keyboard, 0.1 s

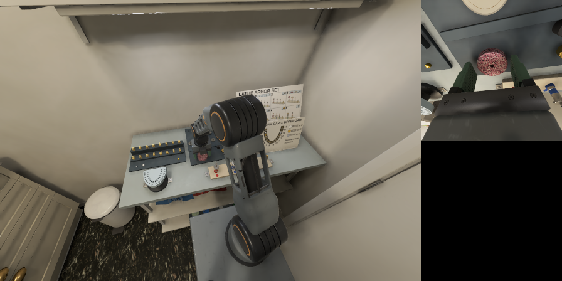R -47 626 460, 0 100 0, 97 0 24, 67. Base. Camera 664, 0 75 67, 100 0 0

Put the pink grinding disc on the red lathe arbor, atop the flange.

> f3
